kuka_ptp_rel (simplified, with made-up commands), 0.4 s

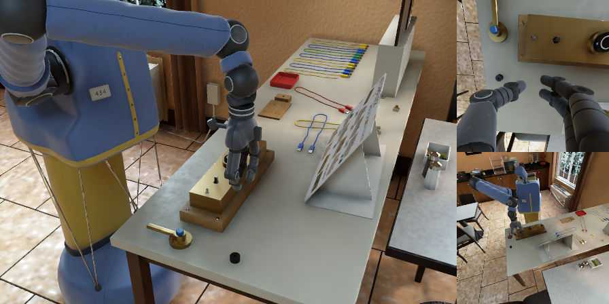R joints 128 20 -119 99 -71 32 57, 766 -59 154, 0 -1 -100, -31 95 -1, 26, tips 0 -25 177, 15 23 178, -15 24 178. Torso joints 486. Base. Camera 1390 -781 816, -58 63 -52, 74 67 -1

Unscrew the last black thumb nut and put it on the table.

PTP_REL {A1 -1.26, A2 -3.89, A3 6.01, A4 4.20, A5 -0.03, A6 -1.03, A7 28.52}
GRIP(26.2)
SET_torso({t1 1.0})
